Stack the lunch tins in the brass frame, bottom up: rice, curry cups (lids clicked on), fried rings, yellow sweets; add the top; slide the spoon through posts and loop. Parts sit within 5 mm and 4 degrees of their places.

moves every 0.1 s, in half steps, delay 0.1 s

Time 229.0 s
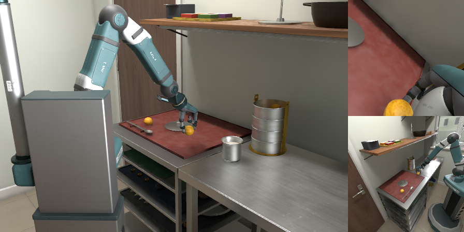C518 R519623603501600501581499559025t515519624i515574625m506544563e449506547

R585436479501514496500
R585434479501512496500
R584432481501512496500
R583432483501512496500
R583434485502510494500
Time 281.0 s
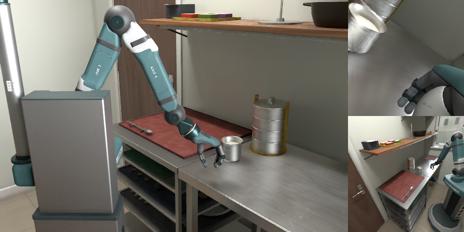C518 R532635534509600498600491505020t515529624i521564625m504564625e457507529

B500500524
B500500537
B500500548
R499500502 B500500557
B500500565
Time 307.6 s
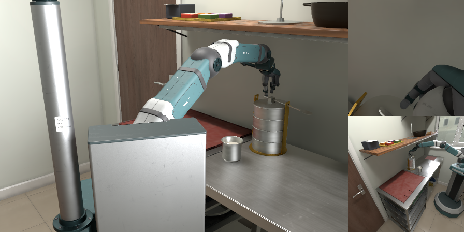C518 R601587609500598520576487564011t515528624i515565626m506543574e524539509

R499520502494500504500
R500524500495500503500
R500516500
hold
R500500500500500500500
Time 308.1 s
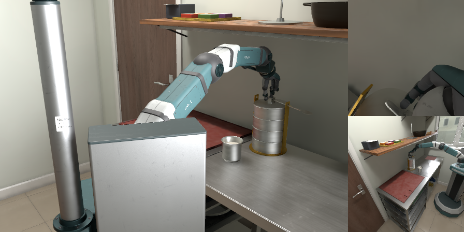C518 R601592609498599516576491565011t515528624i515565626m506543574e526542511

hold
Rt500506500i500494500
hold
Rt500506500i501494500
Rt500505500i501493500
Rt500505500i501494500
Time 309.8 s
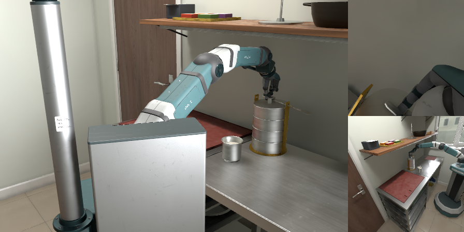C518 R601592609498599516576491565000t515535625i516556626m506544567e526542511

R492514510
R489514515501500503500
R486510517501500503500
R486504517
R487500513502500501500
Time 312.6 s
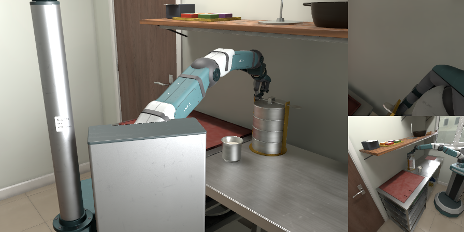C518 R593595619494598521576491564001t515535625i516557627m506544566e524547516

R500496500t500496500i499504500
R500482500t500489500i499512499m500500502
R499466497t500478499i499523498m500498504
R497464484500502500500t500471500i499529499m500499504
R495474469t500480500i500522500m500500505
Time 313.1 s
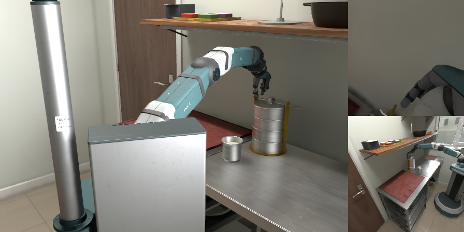C518 R593589617494598521577491564038t515510625i514583626m506543570e523544514

R493480445500504500500
R488486422500506500500i501503500m500500503
R483488404500508500500
R481490397500508500500
R482490395497508501500
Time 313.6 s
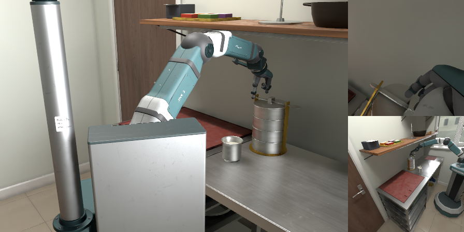C518 R588586594496597522580490559047t515504625i515589626m506543574e515522498

R483490398497508501500
R487492412497508501500
R490494434497506501500
R497498463
R500500487
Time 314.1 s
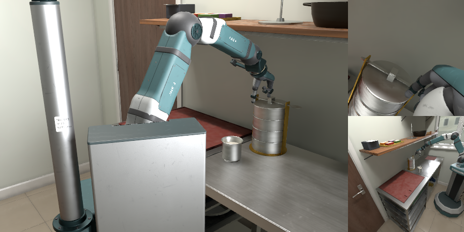C518 R585584577497598522583491554047t515504625i515589626m506543574e507511485

hold
hold
hold
R486496485t500493500i500507500
R471492467t500490500i500510500
R457488450
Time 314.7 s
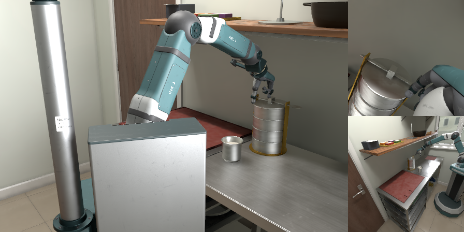C518 R584584575496598521583491555052t515501625i515593626m506543574e504509482

R451488444
R459490453
R469494465499502502500
R485498482
R496500494
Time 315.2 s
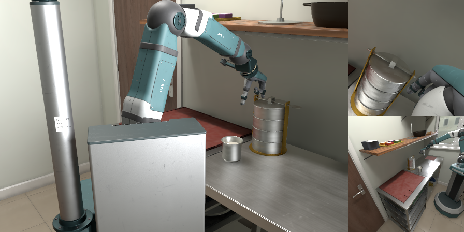C518 R573581563497598522584491554062t515494625i515600626m506543574e495503473

hold
hold
hold
hold
hold
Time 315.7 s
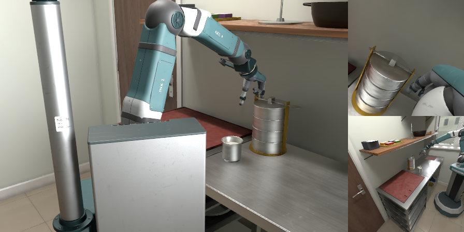C518 R573581563496598522584491554062t515494625i515600626m506543574e495503473

hold
hold
hold
hold
hold
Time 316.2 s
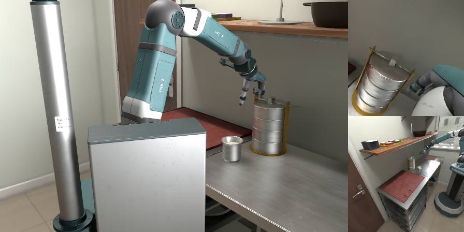C518 R573581563496598521584491554062t515494625i515600626m506543574e495504473

done
